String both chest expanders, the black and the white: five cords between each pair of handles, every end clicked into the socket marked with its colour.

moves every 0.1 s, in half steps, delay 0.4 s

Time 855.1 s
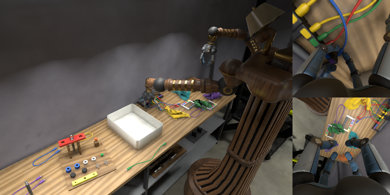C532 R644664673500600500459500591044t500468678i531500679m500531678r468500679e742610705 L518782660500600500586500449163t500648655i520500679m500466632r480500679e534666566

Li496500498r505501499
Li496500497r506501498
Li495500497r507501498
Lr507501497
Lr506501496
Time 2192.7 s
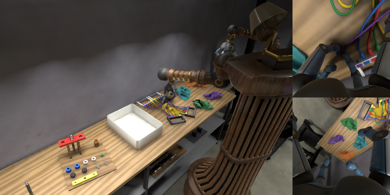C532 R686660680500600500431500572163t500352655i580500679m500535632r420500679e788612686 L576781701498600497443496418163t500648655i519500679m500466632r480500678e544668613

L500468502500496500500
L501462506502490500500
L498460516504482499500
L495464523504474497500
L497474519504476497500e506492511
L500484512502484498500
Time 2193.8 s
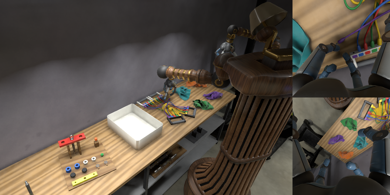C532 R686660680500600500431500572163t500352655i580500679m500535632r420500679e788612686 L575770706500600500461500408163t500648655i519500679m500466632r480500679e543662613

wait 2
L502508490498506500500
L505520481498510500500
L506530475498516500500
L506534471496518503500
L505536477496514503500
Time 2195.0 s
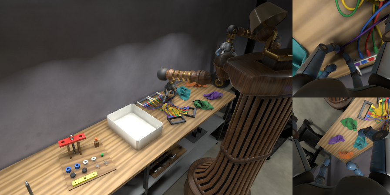C532 R686660680500600500431500572163t500352655i580500679m500535632r420500679e788612686 L576779700499600497449497414163t500648655i519500679m500466632r480500679e543667612

Li502501501r500500501
hold
Li503501501r501500502
Li503501502
Lr499500501
hold
Li499500499r498500499
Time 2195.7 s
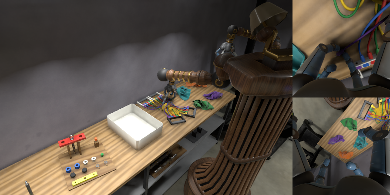C532 R686660680500600500431500572163t500352655i580500679m500535632r420500679e788612686 L576782700498600497448497415163t500648655i520500679m500466632r482500679e544668612

Li499499499r496500499
Li492499499r511500497
Li487499495r514500493
Li487499494r513500494
Li486500492r516500491
Lr515500491
hold
Li486500492
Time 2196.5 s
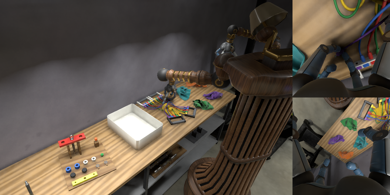C532 R686660680500600500431500572163t500352655i580500679m500535632r420500679e788612686 L577782700499600497448497415163t500648655i515500678m500466632r486500678e544668612

hold
hold
hold
L502492498
L502484498
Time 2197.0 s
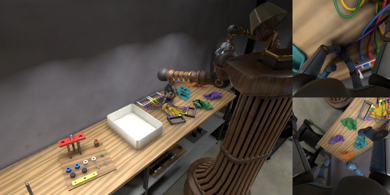C532 R686660680500600500431500572163t500352655i580500679m500535632r420500679e788612686 L576782700499600497448497415163t500648655i515499678m500466632r488500676e544668612

L502478500
L500478498
L500486498
hold
hold
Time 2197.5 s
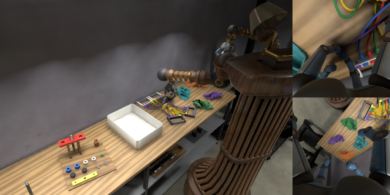C532 R686660680500600500431500572163t500352655i580500679m500535632r420500679e788612686 L576780700499600497448497415163t500648655i515499678m500466632r488500676e543668612

hold
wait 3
L494490499502494500500
L484484498502488500500
L476478502504484501500
L469478507505480503500e495488497
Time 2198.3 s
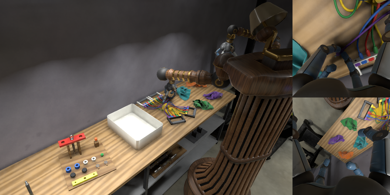C532 R686660680500600500431500572163t500352655i580500679m500535632r420500679e788612686 L576778700499600497448497415163t500648655i515499678m500466632r488500676e543666612

L458484514505478509500e504488512
L449490524505478518500e511488521
L446494528505478521500e519494534
L450498530505478521500e521496531
L466504519502486516500e520502527
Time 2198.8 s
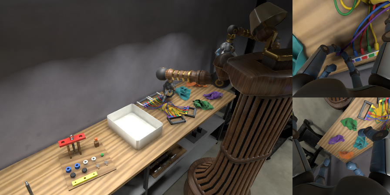C532 R686660680500600500431500572163t500352655i580500679m500535632r420500679e788612686 L569774701497600500461499408163t500648655i515499678m500466632r488500676e541663609

L485510506501494508500e515508518
hold
hold
hold
hold
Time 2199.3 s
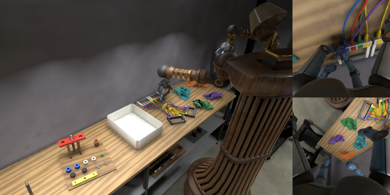C532 R686660680500600500431500572163t500352655i580500679m500535632r420500679e788612686 L557774708482598501477497403163t500648655i515499678m500466632r488500676e544662615

hold
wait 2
L502500500500504502500
L502504500498506502500
L502504500500504502500
L502504500501502504500
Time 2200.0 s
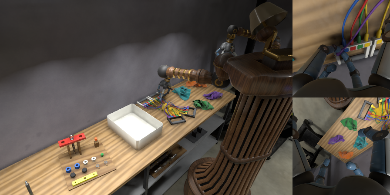C532 R686660680500600500431500572163t500352655i580500679m500535632r420500679e788612686 L556775708481598501478497402163t500648655i515499678m500466632r488500676e544662615

L502506498501500504500
L502508498501500504500
L502510498501500504500
L502512498501500504500
L502514498501500504500
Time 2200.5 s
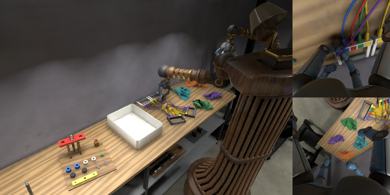C532 R686660680500600500431500572163t500352655i580500679m500535632r420500679e788612686 L556776708479598502475496403163t500648655i515500678m500466632r488501676e545662616

L502516498501500504500
hold
L501516496500500502500
hold
L499516496
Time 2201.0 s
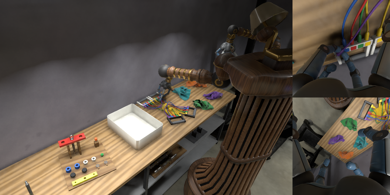C532 R686660680500600500431500572163t500352655i580500679m500535632r420500679e788612686 L556776708475597503476496403163t500648655i515500677m500466632r488501676e546662617

hold
hold
L502518498501500504500
L502518498503500508500
L501518496
L499518496
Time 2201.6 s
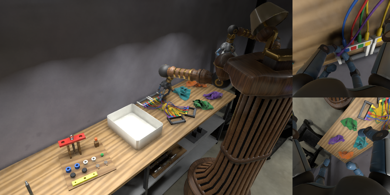C532 R687660680500600500431500572163t500352655i580500679m500535632r420500679e788612686 L557776709473596503476496403163t500648655i514500677m500466632r487502676e546662617

hold
hold
L499510496
L499502496
L499496496
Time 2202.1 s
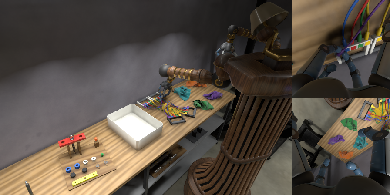C532 R687660680500600500430500572163t500352655i580500679m500535632r420500679e788612686 L557776709469595504476497403163t500648655i514501677m500466632r486502676e546662618

L499490496
L499490496
hold
Li485501492r514500492
hold
L502498500i485501491
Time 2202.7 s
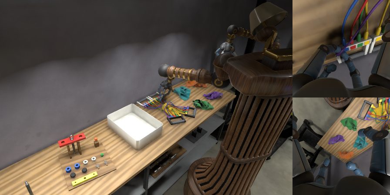C532 R686660680500600500431500572163t500352655i580500679m500535632r420500679e788612686 L556775708470595504476497403163t500648655i515499678m500466632r487501676e546662617

Li485500491
hold
hold
L500498498497500492500
L500500498496502484500e500506498
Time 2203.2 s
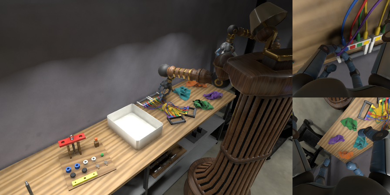C532 R686660680500600500431500572163t500352655i580500679m500535632r420500679e788612686 L557775708470595504476497403163t500648655i515500678m500466632r487501676e545661617

L500502498498502486500
L498502498499500490500
L500502498
L502504498500500502500
L504506497501500504500
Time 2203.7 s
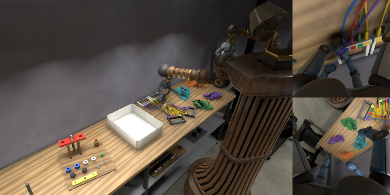C532 R686660680500600500431500572163t500352655i580500679m500535632r420500679e788612686 L557775708477597502475496403163t500648655i515500678m500466632r487501676e545661616

L504508497501500504500
L502512498501500506500
L502514498501500506500
L502514498501500504500
L502516498501500504500
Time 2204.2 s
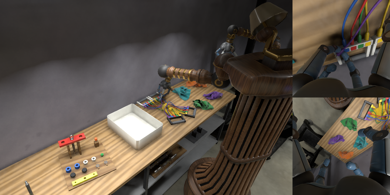C532 R686660680500600500431500572163t500352655i580500679m500535632r420500679e788612686 L557776708478597502475496403163t500648655i514500678m500466632r487501676e545662616

L502518498
L501518496500500502500
hold
hold
L499510496
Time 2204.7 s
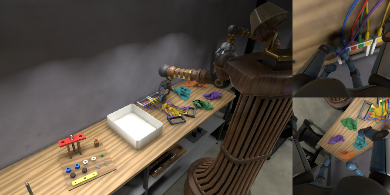C532 R687660680500600500430500572163t500352655i580500679m500535632r420500679e788612686 L557776709473596503475496403163t500648655i514501677m500466632r487502676e546662617

L499502496
L499496496
L500490498
L502490498
hold
L502496498
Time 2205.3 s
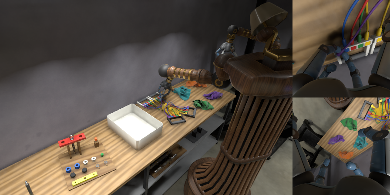C532 R686660680500600500431500572163t500352655i580500679m500535632r420500679e788612686 L557776708473596503475496403163t500648655i514500677m500466632r486501676e546662617

hold
hold
hold
hold
L502498498499498492500
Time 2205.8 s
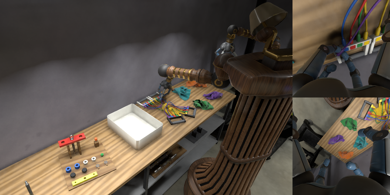C532 R686660680500600500431500572163t500352655i580500679m500535632r420500679e788612686 L557775708473596503475496403163t500648655i514500678m500466632r487501676e545661617

L500500498498496484500
L498504498
L502506498
L504504497500500502500e510502513
L504506497501500506500e510498513
L504508497503500508500
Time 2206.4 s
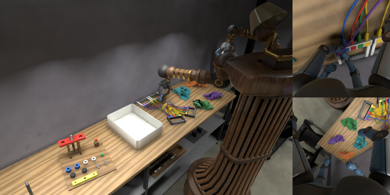C532 R686660680500600500431500572163t500352655i580500679m500535632r420500679e788612686 L556775708479598501477497403163t500648655i514500678m500466632r487501676e545663615

L504510497503500508500
L502512498501500508500
L502514498501500508500
L502516498501500506500
L501516496501500504500
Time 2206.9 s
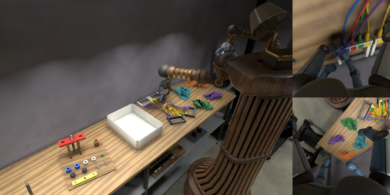C532 R686660680500600500431500572163t500352655i580500679m500535632r420500679e788612686 L557776708475597503477497403163t500648655i514500677m500466632r487501676e545662616

L499516496
hold
hold
Li504500500r497500500
Li507500500r494500500
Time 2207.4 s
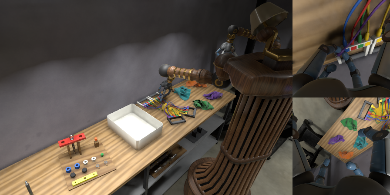C532 R687660680500600500430500572163t500352655i580500679m500535632r420500679e788612686 L557776708470595504477497403163t500648655i513500677m500466632r486502676e546662618

Li508500500r492500500
Li507500500
Li500500501r495499503
Li496500500r499498503
Lr506498500
Li496500499r508498500
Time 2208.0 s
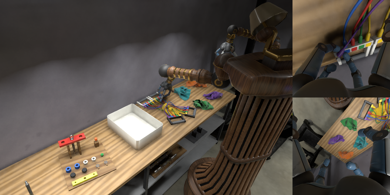C532 R686660680500600500431500572163t500352655i580500679m500535632r420500679e788612686 L557778709470595504477497403163t500648655i521500676m500466632r482503674e546663618

Lr508498499
Lr508499499
Li497500500r505499500
Li495500499r503499500
Li492500499r509498498
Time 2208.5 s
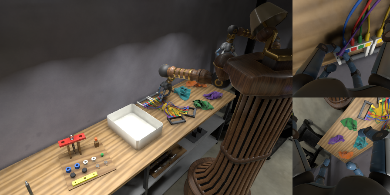C532 R686660680500600500430500572163t500352655i580500679m500535632r420500679e788612686 L556777708470595504477497403163t500648655i517500677m500466632r485502675e546662618

Li484500490r516498490
hold
hold
Li486500492r514498491
hold
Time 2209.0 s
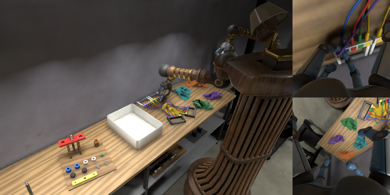C532 R686660680500600500430500572163t500352655i580500679m500535632r420500679e788612686 L556777708469595504477497403163t500648655i517500678m500466632r486502677e546662618

Li486500492r513499493
hold
hold
Lr512499493
hold
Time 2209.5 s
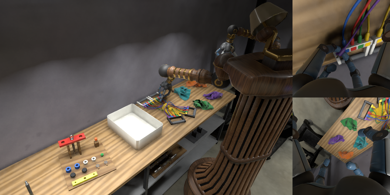C532 R686660680500600500431500572163t500352655i580500679m500535632r420500679e788612686 L556777708469595504477497403163t500648655i516500677m500466632r487501675e546662618

Lr512499494
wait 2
L504500497r511499494
L504496497
L502490498i486500491r512499493
L502484498
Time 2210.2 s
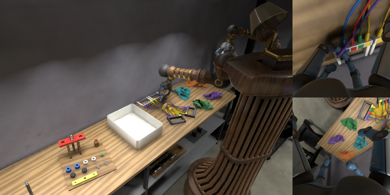C532 R686660680500600500431500572163t500352655i580500679m500535632r420500679e788612686 L557777708469595504477497403163t500648655i516500677m500466632r487501675e546662618

Li485499491
hold
hold
hold
hold
